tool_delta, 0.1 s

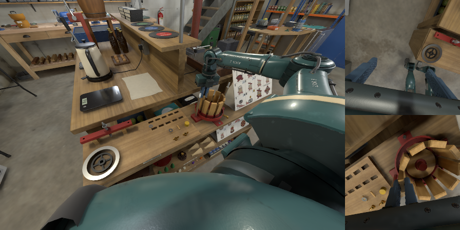R 176 395 535, 0 100 0, 98 0 18, 11. L -533 148 98, 0 100 0, 82 0 58, 110. Base. Head -35 46. Camera 556, 0 72 69, 100 0 0

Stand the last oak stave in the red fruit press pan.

R500500506500500500489 L500500500 B500500500
